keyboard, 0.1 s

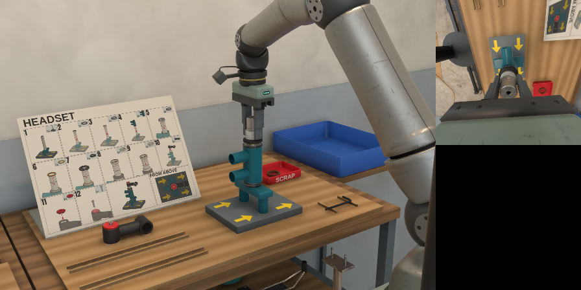R 75 353 1200, 0 100 0, -52 0 85, 35. Camera 581, -1 30 95, 100 3 0

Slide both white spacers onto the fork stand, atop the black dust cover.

> z27
